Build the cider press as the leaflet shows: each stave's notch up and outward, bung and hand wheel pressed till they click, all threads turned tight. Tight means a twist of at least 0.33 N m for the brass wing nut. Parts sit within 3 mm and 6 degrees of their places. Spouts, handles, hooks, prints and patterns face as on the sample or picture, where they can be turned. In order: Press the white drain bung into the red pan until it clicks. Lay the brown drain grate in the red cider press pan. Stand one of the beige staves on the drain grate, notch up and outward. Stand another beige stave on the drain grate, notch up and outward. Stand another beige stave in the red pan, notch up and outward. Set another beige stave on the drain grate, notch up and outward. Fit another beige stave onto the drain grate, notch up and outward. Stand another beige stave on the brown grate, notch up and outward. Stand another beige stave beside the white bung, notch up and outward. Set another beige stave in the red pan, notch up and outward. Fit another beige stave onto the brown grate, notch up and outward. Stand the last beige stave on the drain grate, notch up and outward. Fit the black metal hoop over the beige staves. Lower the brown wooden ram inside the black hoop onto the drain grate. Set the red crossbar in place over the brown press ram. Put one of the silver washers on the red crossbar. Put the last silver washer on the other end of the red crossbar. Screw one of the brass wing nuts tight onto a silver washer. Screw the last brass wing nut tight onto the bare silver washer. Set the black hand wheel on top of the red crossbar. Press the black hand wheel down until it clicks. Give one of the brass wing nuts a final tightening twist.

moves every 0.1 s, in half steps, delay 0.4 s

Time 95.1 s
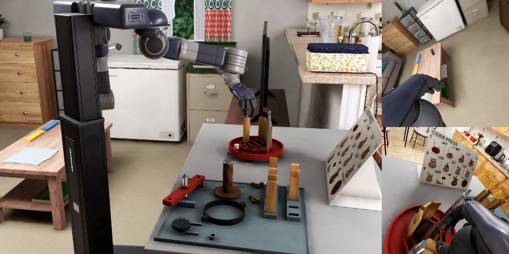C519 R566635696513599504562495422019t515530624i524563626m507564626r490540565l478540558e542570641 L392618784506600493521492403096t515512623i521394624m504394625r487393622l472396602e403627719

R509500391499528504500e486500421
R510498389499528504500e482496423
R512498391499528504500e476498424
R511498392499528504500e472496429
R509500391499528504500e469498431
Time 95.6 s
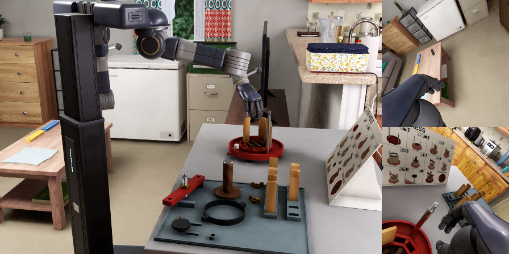C519 R569632670510600501543497410019t515530624i524563626m507564626r490540566l479539559e542567620 L392618784506600493521492403096t515512623i521394624m504394625r487393622l472396602e403627719

R510500389500528503500e466494434
R512500391500528503500e466492441
R511500392499528504500e467494449
R508506393499528504500e467498454
R510514394502528504500e468500459
